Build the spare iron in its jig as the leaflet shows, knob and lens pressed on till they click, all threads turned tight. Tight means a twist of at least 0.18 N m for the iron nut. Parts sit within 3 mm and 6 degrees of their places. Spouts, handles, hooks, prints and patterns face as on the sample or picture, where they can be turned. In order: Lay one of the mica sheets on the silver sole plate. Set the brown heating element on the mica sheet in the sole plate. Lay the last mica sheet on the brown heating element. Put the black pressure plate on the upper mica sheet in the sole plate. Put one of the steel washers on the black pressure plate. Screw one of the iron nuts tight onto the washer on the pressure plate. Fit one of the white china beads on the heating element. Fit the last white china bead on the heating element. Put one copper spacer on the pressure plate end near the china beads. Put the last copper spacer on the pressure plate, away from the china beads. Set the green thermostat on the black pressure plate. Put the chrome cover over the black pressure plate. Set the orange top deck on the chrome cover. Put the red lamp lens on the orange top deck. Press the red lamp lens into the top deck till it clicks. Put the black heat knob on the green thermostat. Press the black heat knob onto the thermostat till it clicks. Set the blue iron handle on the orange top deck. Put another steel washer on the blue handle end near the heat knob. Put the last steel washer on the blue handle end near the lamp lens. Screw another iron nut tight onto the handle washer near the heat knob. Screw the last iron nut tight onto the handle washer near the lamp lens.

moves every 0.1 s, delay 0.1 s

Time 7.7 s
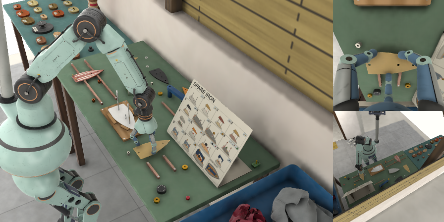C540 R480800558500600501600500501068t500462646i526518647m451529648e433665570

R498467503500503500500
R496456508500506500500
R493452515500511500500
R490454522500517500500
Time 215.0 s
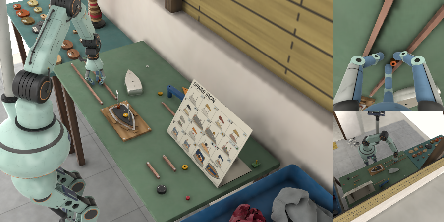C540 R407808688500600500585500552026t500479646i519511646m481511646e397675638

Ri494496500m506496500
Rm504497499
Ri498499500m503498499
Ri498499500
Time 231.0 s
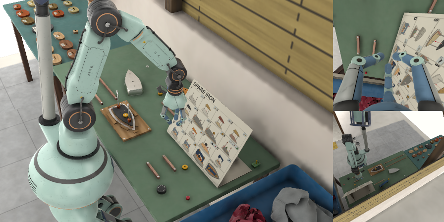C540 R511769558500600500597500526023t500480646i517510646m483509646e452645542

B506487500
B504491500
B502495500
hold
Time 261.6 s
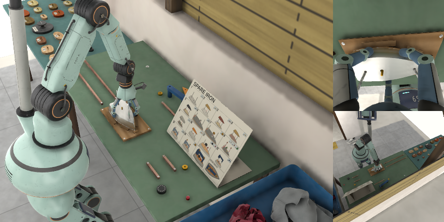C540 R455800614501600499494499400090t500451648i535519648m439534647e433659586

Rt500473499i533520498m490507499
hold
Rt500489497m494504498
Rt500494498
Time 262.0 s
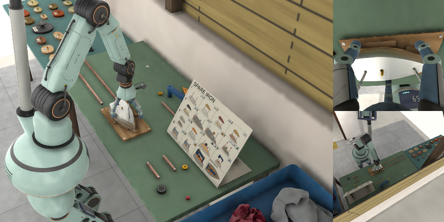C540 R455800615501600499494499400142t500422648i568539648m431540647e433659586

Rt500497499
Rt500505500i497498499m504498500
R501498501t500515500i490495500m510494500
R502494501t500513500i490495500m510494500
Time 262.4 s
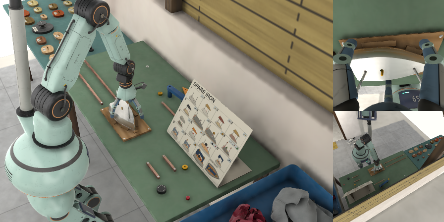C540 R455800615501600499494499400142t500419647i570540647m430540647e433659586

R502484501t500510500i490495500m509494500
R501474500t500506500i491495500m498501500
R500464500i491494500
R500457500t500504500i497498500
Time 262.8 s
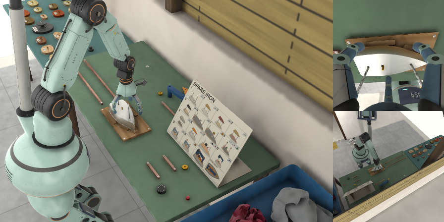C540 R456794615501600500494500400119t500434647i557533647m440535647e430655582

R500455500t500506500i497498500
R499457500t500499500i496498500m506497501
R498467500500500501500t500512501i478487499m525486503
R498480499t500500499i499499500m507496500
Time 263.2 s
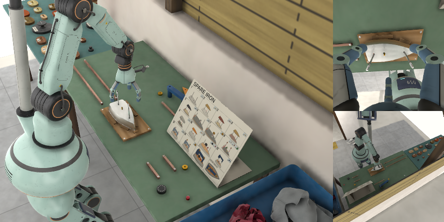C540 R456775615501600500494500400114t500439647i552530647m436537647e420646570

R500491499500500501500t500500499m507496498
R500498500t500496499m497501497
Rt500501500i505503499m501500499
Rt500510500i487493499m513493500
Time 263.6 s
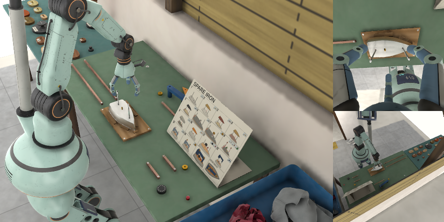C540 R455769615500600500494500400102t500440646i550528647m448530647e417645567

R500500500t500502500i501501499m501499500
Rt500499500m499500500 B503496500
Ri507504500 B509489500
B515482500
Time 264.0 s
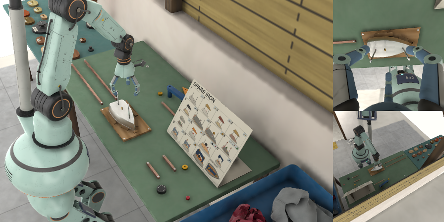C540 R456769614500600500494500400097t500443647i549528646m451528647e420645566

B520475499
B524471499
B525469499
B525469500
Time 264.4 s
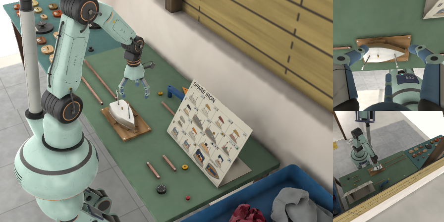C540 R468769610500600500494500400100t500442647i550529647m450529647e430645562

B522472500
B518478499
B512485499
B506493500
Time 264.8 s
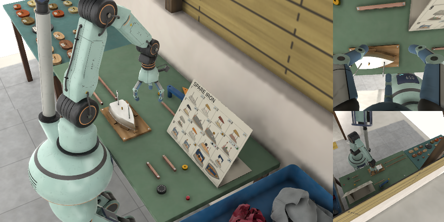C540 R483769604499600500494500400100t500442647i550529647m450529647e445645557

hold
hold
hold
hold
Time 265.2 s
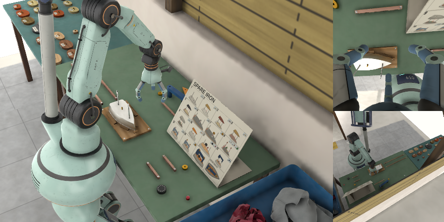C540 R485769604500600500494500400100t500442647i550529647m450529647e447645556

hold
hold
R501493502500497500500t500504500i498499500m502499500
R503486504500493500500t500514500i490494500m510494500
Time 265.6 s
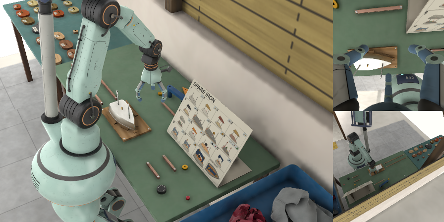C540 R485769604500600500494500400100t500442647i550529647m450529647e447645556

R507489509500483500500
R511495515500473500500t500509500i490494500m510494500
R514502518500469500500t500507495i490494493m510494493
R514507519500469500500t500510491i490494490m511494490
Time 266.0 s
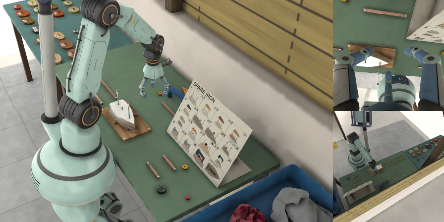C540 R488765607500600500519500402078t500455647i541524647m459524647e447645557

R514509518500468500500t500511488i489494487m511494487
R514509518500468500500t500513490i490494491m510495491
R514509518501467500500i490494495m509495495
R514509518501468500500i491495498m509495498
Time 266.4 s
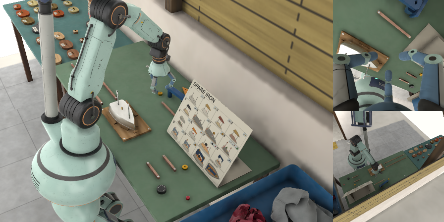C540 R494768615499600499562500422049t500467635i528516634m472516634e453649564

R514509518501468499500i489494499m511493499
R513509518500468499500t500502500i494497500m506496500
R513509518500468500500t500505500i496498500m504497500
R513509518500468500500t500507500i497498500m503498500
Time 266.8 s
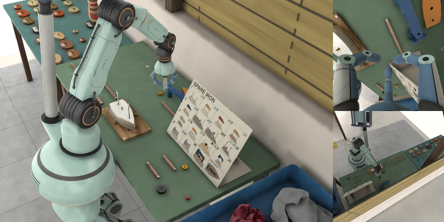C540 R500772623500600500592500460028t500473633i517510632m483510633e459655571

R514509518501468500500
R514509518501467500500t500505500
R514509518500468500500t500504500
R514509518500468499500t500502500
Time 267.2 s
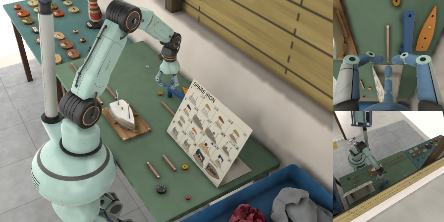C540 R506776631499600500600501508019t500480633i514508632m486508633e464661577

R513509518501468499500t500502498i495497497m505497497
R513509518501468500500t500500499i499500500m501500500
R513509518500468500500t500504498i496498497m505498497
R514509518500468500500t500501501i502501502m498502502
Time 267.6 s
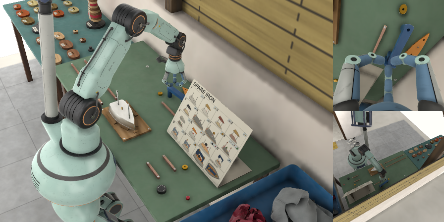C540 R512780639499600500584501554013t500483632i512507631m488506631e468668584

R514509518500468500500t500501501m498501501
R514508518501468500500
R513509518501467500500
R513509518501468499500
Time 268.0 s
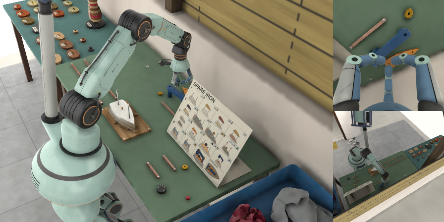C540 R518784647499600499549501587015t500484632i513507633m487508632e472677589

R514509518500468499500
R514509518500468499500
R513511518500468500500
R513514519500468500500
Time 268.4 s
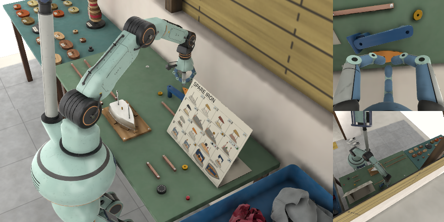C540 R524788655500600499502501600015t500484633i513508633m487508632e476686595

R513518518501468500500
R513521516501470500500
R509521511500480499500
R504518506500490499500
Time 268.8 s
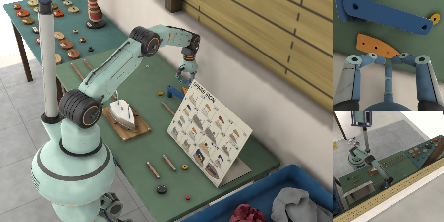C540 R530795663499600499457500590015t500484633i513508633m487508632e480701600

R501510502
R500503500501499500500
R500500500
hold
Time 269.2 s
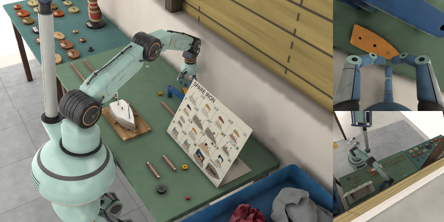C540 R531800664500600500448500586015t500484633i513508633m487508632e481706602

R500501500
R500504500
R500509500
R501515499
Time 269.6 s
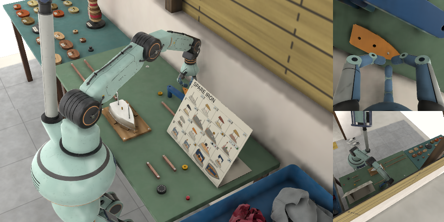C540 R531801664500600500448500586015t500484633i513508633m487508632e481706602

R501518499
R500516500
R500514500
R500511500
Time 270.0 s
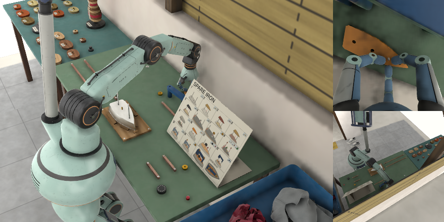C540 R531808664500600500448500586015t500484633i513508633m487508632e481710602

R500509500
R500505500
hold
hold
Rt500505500i496498500m504498500
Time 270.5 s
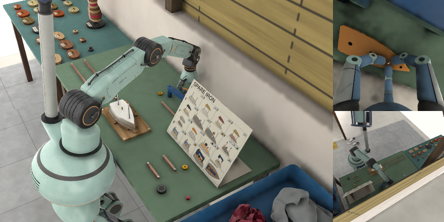C540 R531811664500600500448500586015t500484632i513507632m487508632e482712603

hold
Ri496498500
Rt500504500i496498500m504498500
Rt500504501i496498501m504498501
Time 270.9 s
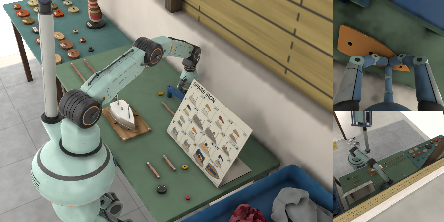C540 R531811664500600500448500586005t500490632i509505632m491506632e482712603

Rt500504501m504498501
Rt500498500i501501500m504498500
Rt500503497i495497496m504497496
R500500500
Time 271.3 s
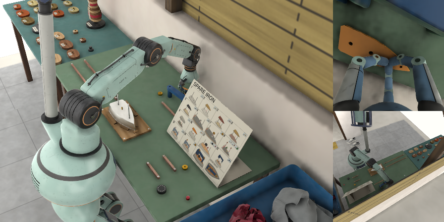C540 R531811664500600500448500586002t500490632i508505632m494504633e482712603

R500494499t500505498m503498497
R500488499
R500484500i495496497
R500483501t500504497i494496496m504497497
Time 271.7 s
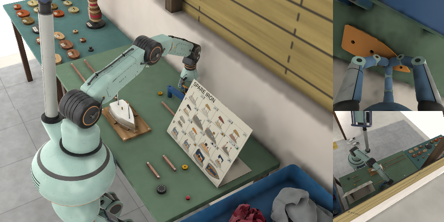C540 R531808664500600500448500586000t500492633i508505632m494504632e482710602

R500484501t500505496i494495495m505497496
R500485500i493495495m506497496
R500486500t500506496i492494494m507497495
R500490500
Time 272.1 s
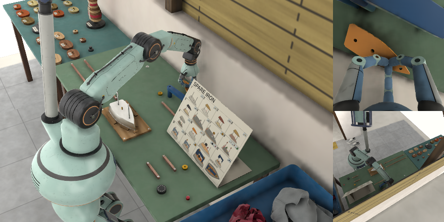C540 R531801664500600500448500586000t500492633i507505632m494504632e481706601

Rt500507495i491494493m508496494
Rt500508494i490493492m509495493
Ri490493491
Rt500509493i489492490m510495492
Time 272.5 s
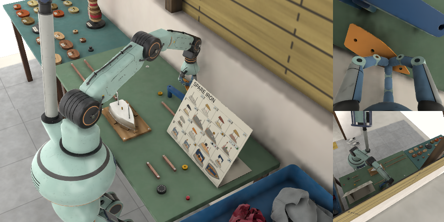C540 R531799664500600500448500586000t500492633i507505633m494504632e481705601

R500495500m511495492
R500487500t500510492i488491489m511494491
R497476498500503500500m512494491
R492464494500509500500t500511492i487491488m513494490
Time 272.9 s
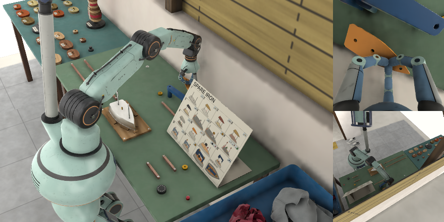C540 R531795664500600500449500586000t500492633i507504633m494504632e480704601

R487461490500515500500t500511491i486490487m513493489
R483470486501520500500t500512490m514493488
R480481485501523501500i485490486
R479488484501524501500t500513489i484489485m515492487
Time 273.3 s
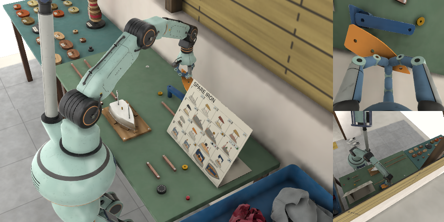C540 R524780658500600502476498597000t500492633i507504633m494504632e475684594

R480492484501524501500
R479494484501524501500t500514488i483488483m516492485
R479496484501524502500
R479496484501524502500t500515487i482488482m517491484
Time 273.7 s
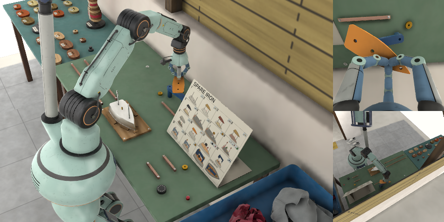C540 R515778652500600503508497600000t500492633i507504633m494504632e470675590

R480495485501524502500
R479495484501524502500i481487481m518490483
R479496484500524502500t500516486i481487480m519490482
R479496484500524502500i480486479
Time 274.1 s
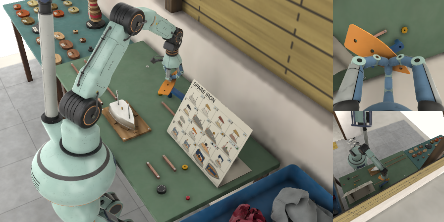C540 R506776645499600506544495590000t500492633i507504633m494504632e465666584

R479496484501523502500t500517485i480486478m520490481
R479496484501524502500
R479495484501524502500t500518484i479486477m521489480
R479495484501524502500i478485476m521489479
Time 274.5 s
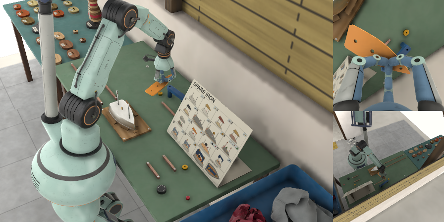C540 R497774639499600507573496568000t500492633i507504633m494504632e460659578

R479496484501524503500t500519483i478485475m522488478
R479496484501524503500
R480496484500524503500
R479495484500524503500
